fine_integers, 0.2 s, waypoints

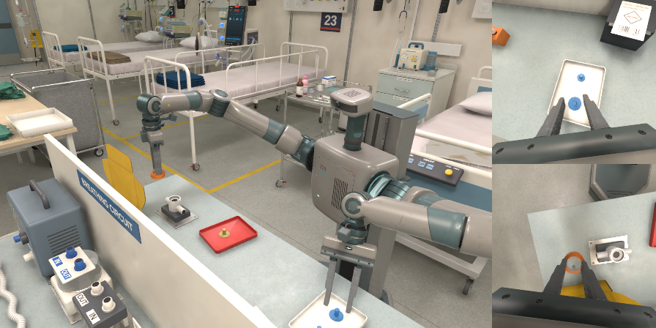R 677 -409 147, 0 -1 -100, 9 100 -1, 35. L 470 382 51, 34 24 -91, 56 -83 0, 44. Base. Camera 996 792 755, -47 -77 -44, -86 52 1
67684,-40856,14719,-1382,-31367,142,3455,46985,38214,5132,-28152,-8693,-6186,4398,0,0,0

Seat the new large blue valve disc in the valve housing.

67661,-40835,14755,-1235,-31373,56,2917,46736,38058,3791,-28254,-8579,-6202,2863,-21,19,0
